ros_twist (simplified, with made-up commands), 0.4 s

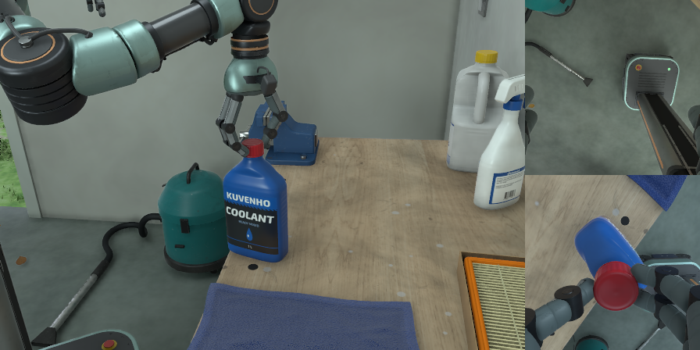R 424 -498 215, -1 -1 -100, -100 -2 1, 27, tips 0 -21 143, 12 23 145, -12 23 145. L 312 330 367, 0 0 -100, 0 -100 0, 126, tips 0 75 145, 12 -74 147, -12 -74 147. Camera 115 -1239 527, 36 83 -42, 91 -42 -4

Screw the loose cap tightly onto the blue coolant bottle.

right_twist: {linear: {x: 0.000, y: -0.004, z: -0.001}, angular: {x: 0.01, y: 0.03, z: -1.48}}
right_gripper: {position: 0.012}
right_thumb: {thumb_x: 0.000, thumb_y: 0.000, thumb_z: 0.000}
right_index: {index_x: 0.000, index_y: 0.000, index_z: 0.000}
right_middle: {middle_x: 0.000, middle_y: 0.000, middle_z: 0.000}
left_twist: {linear: {x: -0.001, y: 0.000, z: 0.000}, angular: {x: 0.00, y: 0.00, z: 0.00}}
left_gripper: {position: 0.126}
left_thumb: {thumb_x: 0.000, thumb_y: 0.000, thumb_z: 0.000}
left_index: {index_x: 0.000, index_y: 0.000, index_z: 0.000}
left_middle: {middle_x: 0.000, middle_y: 0.000, middle_z: 0.000}
